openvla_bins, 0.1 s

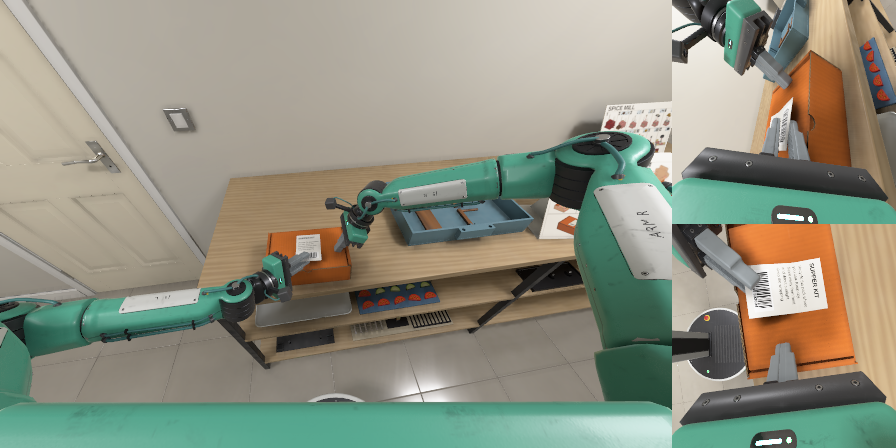R 8 72 686, -42 66 62, -12 -72 69, 0. L -92 101 652, 62 -34 70, 3 91 41, 12. Base. Head 0 46. Camera 1495, 0 -70 -72

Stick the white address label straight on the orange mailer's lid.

128 128 128 128 128 128 0 128 127 128 127 127 127 33 128 128 128 128 128
